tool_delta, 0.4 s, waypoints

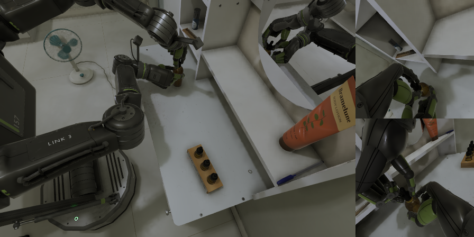R 20 523 539, 59 48 65, 74 -1 -67, 22, tips 16 23 123, 15 74 125, 7 44 63, -10 43 56, -22 41 51. L 23 475 541, 0 100 0, -39 0 -92, 16, tips 15 -29 125, 23 -60 125, 6 -60 125, -10 -40 66, -21 -39 59. Base. Camera 594, 4 86 51, 100 -4 0

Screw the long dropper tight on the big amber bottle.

R500500499500500500485t505544480i508452477m500500500r500499500l500500500 L500500500500500552485t500488497i499506498m500506498r500500495l501500497 B500500500
